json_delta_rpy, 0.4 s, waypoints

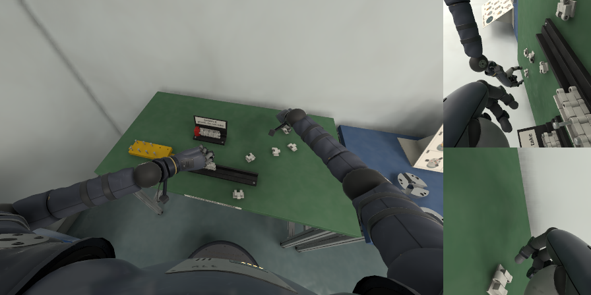R 742 -250 40, 22 -45 -86, 89 45 0, 33, tips 15 14 125, 15 80 126, 6 44 75, -10 40 66, -21 39 60. L 465 129 127, 83 -2 -56, -4 99 -10, 51, tips 17 -9 122, 18 -91 125, 3 -57 109, -10 -40 66, -22 -39 59. Base. Head 7 54. Camera 123 9 650, 59 7 -81, 12 -99 0

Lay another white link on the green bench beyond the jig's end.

{"right": {"position": {"x": 0.2, "y": 0.0, "z": 0.2}, "thumb": {"thumb_x": 0.1, "thumb_y": -0.3, "thumb_z": 0.0}, "index": {"index_x": 0.0, "index_y": 0.2, "index_z": 0.0}, "middle": {"middle_x": 0.0, "middle_y": 0.1, "middle_z": 0.2}, "little": {"little_x": 0.2, "little_y": 0.0, "little_z": 0.1}}, "left": {"position": {"x": 0.1, "y": -0.2, "z": -0.1}, "grip": 1.00, "thumb": {"thumb_x": -2.1, "thumb_y": 20.8, "thumb_z": 0.4}, "index": {"index_x": 5.8, "index_y": -13.8, "index_z": -1.2}, "middle": {"middle_x": 3.2, "middle_y": -49.4, "middle_z": 15.8}, "ring": {"ring_x": -0.1, "ring_y": -0.4, "ring_z": -0.6}, "little": {"little_x": 0.2, "little_y": 0.0, "little_z": 0.0}}}
